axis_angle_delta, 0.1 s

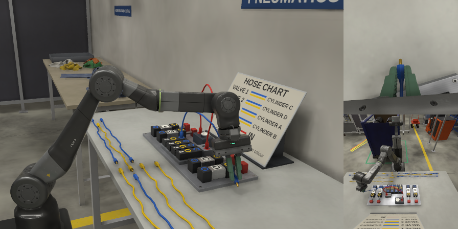R 632 -332 65, 7 -25 -97, -95 29 -15, 12. Base. Camera 69 -1106 551, 39 87 -30, 92 -40 2

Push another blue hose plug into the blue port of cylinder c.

position: 0.1 1.8 1.0; rotation: 0.49 -0.51 -0.70 10.0; gripper: 0.0
base: 0.0 0.0 0.0
